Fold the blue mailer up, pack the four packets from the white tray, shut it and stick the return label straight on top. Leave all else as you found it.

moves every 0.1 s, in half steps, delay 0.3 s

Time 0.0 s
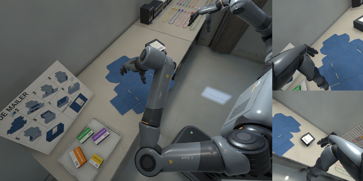C557 R589617439500600501426499567096t517487622i529606624m506607625r482607621e684618412 L492633359500600501574501433096t517513622i529394623m506393625r482393621e506630263

hold
R500496500 L500496500
R500484500e500484500 L500484500e500484500
R500470500e500468500 L500470500e501468498
R501456498e500458500 L501456498e500458500
R501448498e498452501 L501448498e499454504
R500448500e498452501 L500448500e499454504
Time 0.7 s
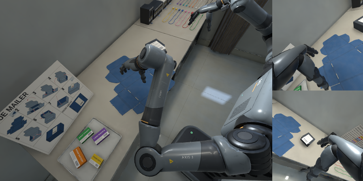C557 R589615439500600501426499567096t517487622i529606624m506607625r482607621e684617412 L492630360500600501574501433096t517513622i529394623m506393625r482393621e506629263

R500456500e500456500 L500456500e499456502
R500460500e500460500 L500460500e500460500
R500462500e500462500 L500460500e500460500
R500462500e500462500 L500460500e500460500
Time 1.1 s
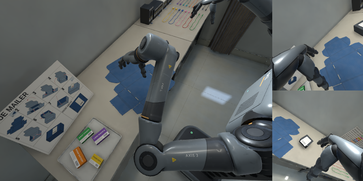C557 R589603439500600501426499567096t517487622i529606624m506607625r482607621e684604412 L492618359500600501574501433096t517513622i529394623m506393625r482393621e506616264

R500460500e500460500 L500460500e500460500
R500460500e500460500 L500460500e500460500
R500464500e502462499 L500464500e501462498
R501474498e503470497 L500476500e502468494
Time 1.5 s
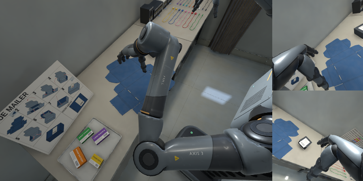C557 R589595439500600501426499567096t517487622i529606624m506607625r482607621e684598412 L492611360500600501574501433096t517513622i529394623m506393625r482393621e506610264

L501490498
R500498500
hold
L499498502
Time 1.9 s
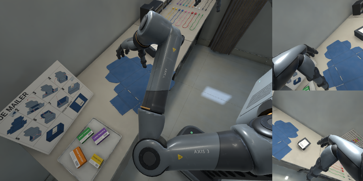C557 R589588439500600501426499567096t517487622i529606624m506607625r482607621e684590412 L492604360500600501574501433096t517513622i529394623m506393625r482393621e506602263

hold
B500500501
B500500511
B500500529
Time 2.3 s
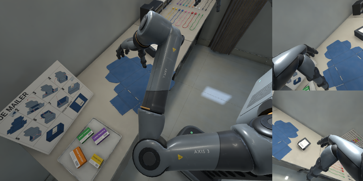C557 R589589439500600500426499567096t517487622i529606623m506607625r482607621e684589412 L492604360500600501574501433096t517513622i529394623m506393625r482393621e506601263

R496500499 L497500497 B500500546
B500500554
R495498495 B500500550
B500500536
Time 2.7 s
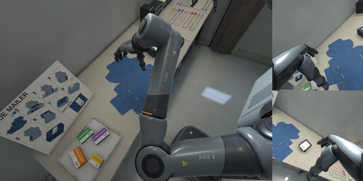C557 R582589437499600500422499563096t517487622i529606624m506607625r482607621e680589413 L489604353499600500578501437096t517513622i529394623m506393625r482393621e507601259

B501500516
R507500506 L507496506 B508500501
L504498507 B522500496
B536500497
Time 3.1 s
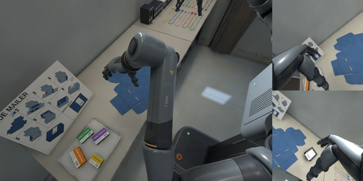C557 R562588428500600501415500552096t517487622i529606623m506607625r482607621e661589420 L481604332500600501585501448096t517513622i529394623m506393625r482393621e513601241

R486506507 B543500499
B541500500
B529500501
B513500501
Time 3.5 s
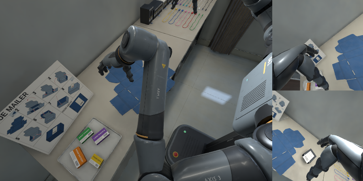C557 R555588435499600501415499553096t517487622i529606623m506607625r482607621e654589424 L474603340499600501585501447096t517513622i529394623m506393625r482393621e506601246

hold
hold
hold
hold
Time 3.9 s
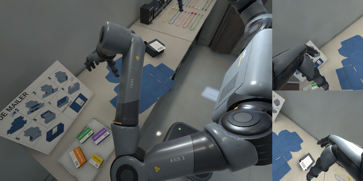C557 R542589443500600500415500552096t517487622i529606623m506607625r482607621e643589431 L462605347501600500585500447096t517513622i529394623m506393625r482393621e495601252

hold
hold
hold
hold
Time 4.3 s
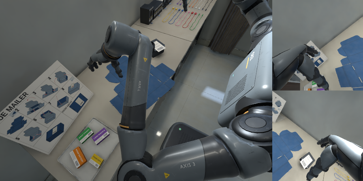C557 R545589441500600500415499552096t517487622i529606623m506607625r482607621e643589431 L464604345500600501585501447096t517513622i529394623m506393625r482393621e495601252

hold
R496544493501504496500 L496540507496506499500
R491592487500506494500 L490580514492512498500
R492608483500506492500 L492594514492516500500
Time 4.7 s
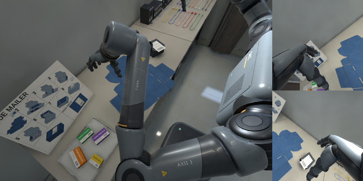C557 R546588440499600501415499552096t517487622i529606623m506607625r482607621e643589431 L465604345499600501585501447096t517513622i529394623m506393625r482393621e495601252

R497602481500506492500 L496588514494516500500
R499600479502508494500 L499586512494516500500
R497604479502508494500 L497588512492516500500
R495604480500506492500 L495588513492514500500
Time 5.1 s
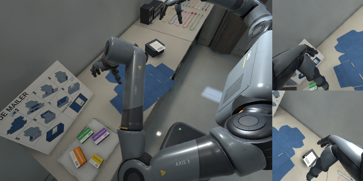C557 R544607438504600501417503556096t517487622i529606623m506607625r482607621e646594429 L463620347500600495580498440096t517513622i529394623m506393625r482393621e497606251

R492604481500506492500 L494588515494514500500
R494602482502508494500 L495590513494514498500
R497600481502508494500 L495588511492516498500
R497602481500506494500 L497588512492516500500
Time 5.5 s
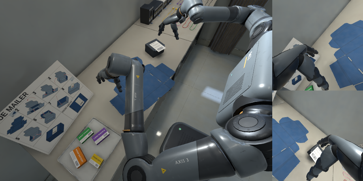C557 R543629434510599501421508561096t517487622i529606623m506607625r482607621e647599428 L462639350499599489572493431096t517513622i529394623m506393625r482393621e499612252

R494602482500506494500 L496588514494514500500e507518514
R494602484502506494500 L497588512496512501500e507518514
R494602484502506494500 L497586512496510501500
R495604486501504496500 L500588508
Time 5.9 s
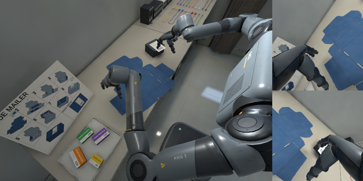C557 R542652430515599500425511565096t517487622i529606623m506607625r482607621e645608426 L461659353498599483564488424096t517513622i529394623m506393625r482393621e501617254

R494600492501502498500 L500582506500502500500
R497578497 L501558504
R499556498 L499536502
R500538500e495508495 L500524500
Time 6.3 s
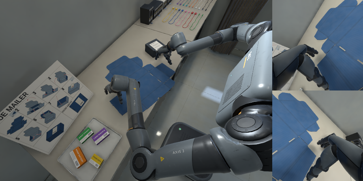C557 R541675427519598501428514568096t517487622i529606623m506607625r482607621e641619422 L460678355497598480559486421096t517513622i529394623m506393625r482393621e503622258

R500526500 L501520498
R500512500
L502504499
R500504500
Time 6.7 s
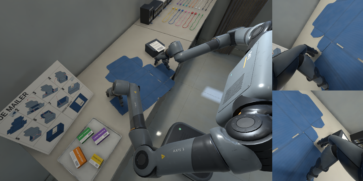C557 R541687427519598501428514568096t517487622i529606623m506607624r482607621e639624419 L460687355497598481559486420096t517513622i529394623m506393624r482393621e505625260

hold
R501504498 L502504501
R502504494 L512504495
R501504488 L523504490
R500504484 L526504480498498499500
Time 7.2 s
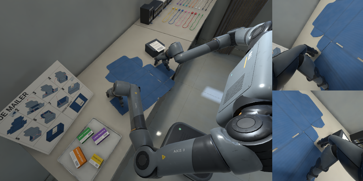C557 R541687427519598501428513568096t517487622i529606623m506607624r482607621e639624419 L460687355497598481559487421096t517513622i529394623m506393624r482393621e506626260

R501504482 L524504473498494499500m500502501
R501504480497496497500 L524504465499492498500
R501504480497494497500m500498501 L525502459499492498500m500503501
R502506478499492498500 L527502453499490498500
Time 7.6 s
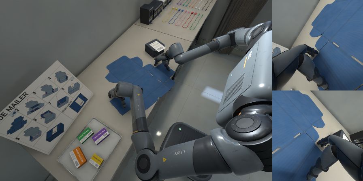C557 R541687425518598502428512568096t517487622i529606623m506609624r482607621e639625419 L464687353496598481560487421096t517513622i529393623m506391624r482393621e507627257

R501506473499490498500m500497501 L525500451497488497500
R501506471497486497500 L525500451497488497500m500503501
R501506471496486499500m500496501 L524500455498490499500m500502500
R502506469496486499500 L526500455498490499500
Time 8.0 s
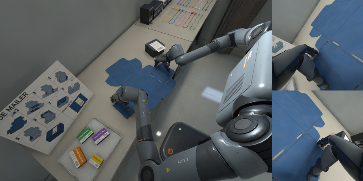C557 R540687421519598503426512566096t517487622i529606623m506609624r482607621e639625418 L469687345497598482564488425096t517513622i529393623m506392625r482393621e510628248

R504506470497486497500m500496501 L529500454498490499500
R502506469497486497500 L529500454499488498500m500499500
R501506471497488497500i500499500 L528502456501488498500m500498500
R501506471497488497500 L528504456500490500500
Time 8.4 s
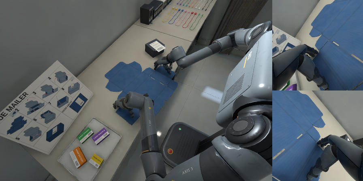C557 R540687416518598504420512558096t517487622i529606623m506608624r482607621e640625418 L475687335499598481570487430096t517513622i529393623m506395625r482393621e514627239

R501506471497488497500 L526506457498492499500
R500508475497490497500m500497501 L522504462498492499500
R501508480497492497500 L518502470498492499500i500501501m500501500
R500506484497492497500 L514502477499494498500
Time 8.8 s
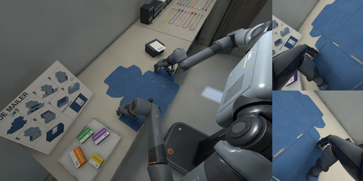C557 R540687410518598506415512551096t517487622i529606623m506607624r482607621e640626418 L482687325501598481576487436096t517513622i529393623m506393625r482393621e519626230

R502506486 L510502484499496498500
R503506490497496495500 L506502491m500501500
Rm500498501
R501508496497498497500 L501502498
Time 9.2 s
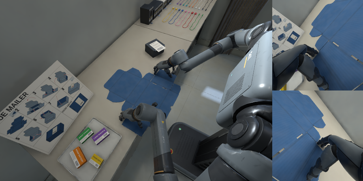C557 R540687406517598507412512546096t517487622i529606623m506606624r482607621e640626417 L486687318502598481579487440096t517513622i529394624m506392625r482393621e523625224

Lm500501500
Ri500499500 L498502499
Ri500498500m500499501 Li500498499m500501500
R502504499i500497501 L499498502
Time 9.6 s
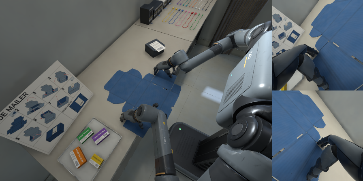C557 R540687406517598508411512545096t517487622i529606623m506606625r482607621e640626417 L487687317503598481580486441096t517513622i529395624m506393624r482393621e524625223

R502486499i500496501 L505480505502500501500
R497468503i500500501m500499501 L513462512503502503500
R484456521501500502500i500503500m500501500 L537462532511508507500
R472456536506502510500m500502499 L559474553518512511500i500497499
R461466554509502515500 L569482559520512511500m500499500
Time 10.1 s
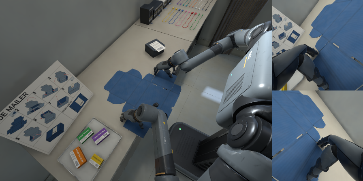C557 R540686405518598507411513545096t517487622i529603624m506606625r482607621e640626418 L487685317503598481580487441096t517513622i529397624m506393624r482393621e523624223

R454476566511502520500 L571484562520512511500e521534516
R451480570513504520500i500502499 L571484562522514512500e520532518
R451480570511504520500 L569484559522514512500e522532518
R451480568511504521500 L569484559522514512500
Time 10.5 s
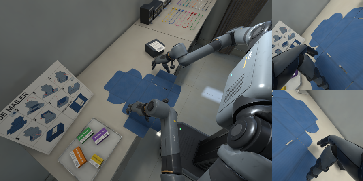C557 R534677413512599510411506546096t517487622i529604624m506607625r482607621e638623420 L498679327494600492576499435096t517513622i529396624m506393624r482393621e527629224

R449480567513504522500 L569484559522514512500
R449480569513504522500e479504501 L571486562522514512500
R451482570513504522500e477504500 L567490559520512509500
R449482569513504522500e476510498 L561502553518512509500
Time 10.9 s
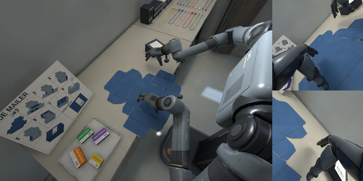C557 R521672430495598520413486548096t517487622i529602625m506607625r482607621e634624421 L515675343484598512566519428096t517513622i529395624m506393624r482393621e533638230

R455484563511504520500 L547518541514510508500
R471488538507502512500 L527538524509506504500
R491496510503500505500 L511548507e508502500
R500500500 L502542499
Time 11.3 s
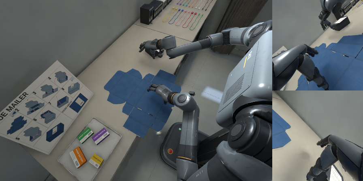C557 R511668444483594528418471548096t517487622i529602625m506607625r482607621e630625421 L528673355478594525559533426096t517513622i529395624m506393624r482393621e537643235

L499532498
L498526499
L500522500
L500516500
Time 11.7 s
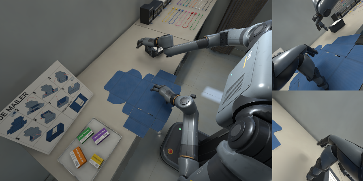C557 R507667449478592531420464548096t517487622i529602625m506607625r482607621e628626420 L531683358477593530556537426096t517513622i529395624m506393624r482393621e540645237

hold
hold
hold
Rt517488495i501507498m500515496r498516493
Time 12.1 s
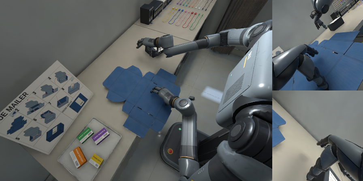C557 R507667449478592531420464548096t517487622i529602625m506607625r482607621e628626420 L531687358477593529556537426096t517513622i529395624m506393624r482393621e541646237

Rt516482492m500516495
Rt516483490i501507497m500516494r498515493
Rt517490492i501507497m500516493r499514491
Rt517492492i501508496m500515492r499514490
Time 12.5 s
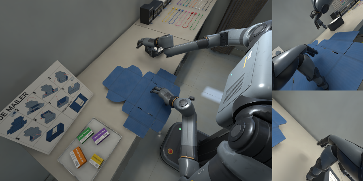C557 R507667449478592531420464548096t525481620i529606624m506615623r481615618e628626420 L531687358477593529556537426096t517513622i529395624m506393624r482393621e541646237

Rt517498494i501508495m500514491r499514489
Rt517497492i501506496m500511492r499511490
Rt516499492m500507495r499508492
Rt516501493i501507497m500505498
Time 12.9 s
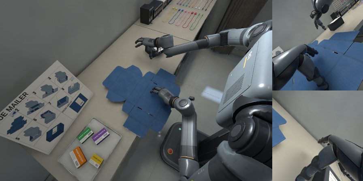C557 R507667449478592531420464548096t545471613i530614620m506633616r480631609e628626420 L531687358477593529556537426096t517513622i529395624m506393624r482393621e541646237

Rt516502492i501507496m500503498 Lt501500500
Rt516503492i501506496m500504498r500501499
Rt515503491i501507495m500505497
R500502500t515503490i501506495m500504497
